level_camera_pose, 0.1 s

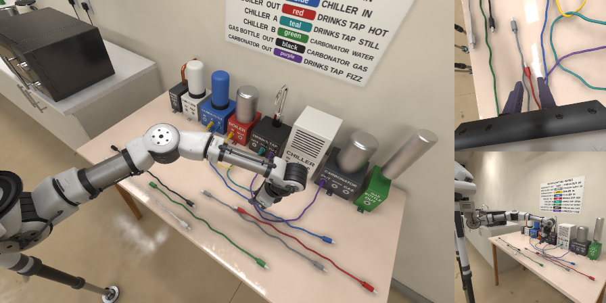R 120 696 381, -34 91 22, 53 0 85, 28. Base. Camera 829, 3 76 65, 100 -3 0
R530674345466591522553500585028 B500500500

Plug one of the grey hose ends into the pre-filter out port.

B492537500
